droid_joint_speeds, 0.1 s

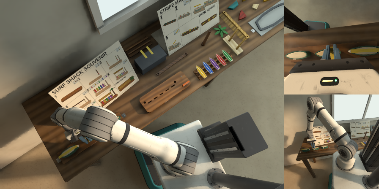R joints 41 46 99 17 64 26, 440 -255 72, -18 50 -85, 97 23 -7, 11. Torso joints 541. Base. Camera 207 -57 1184, -11 -28 -96, -93 38 -1

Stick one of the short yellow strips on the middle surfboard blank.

[-0.02, 0.04, 0.06, 0.03, -0.10, -0.02, 0.92, 0.000, 0.000, 0.000, 0.00]
